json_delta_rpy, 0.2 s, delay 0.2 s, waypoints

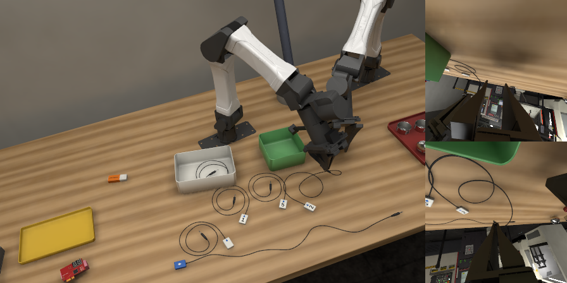R 392 -154 906, 57 16 -81, -23 97 3, 5. L 332 -50 867, 65 -37 -66, 44 90 -6, 34. Camera 910 -663 1738, -66 24 -71, 44 89 -11

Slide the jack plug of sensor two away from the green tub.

{"right": {"position": {"x": 10.4, "y": 32.4, "z": -33.6}, "rotation": {"roll": -0.6, "pitch": -0.7, "yaw": -11.8}, "grip": 0.00}, "left": {"position": {"x": 1.9, "y": 1.9, "z": -1.3}, "rotation": {"roll": -3.3, "pitch": -2.5, "yaw": -5.3}}}
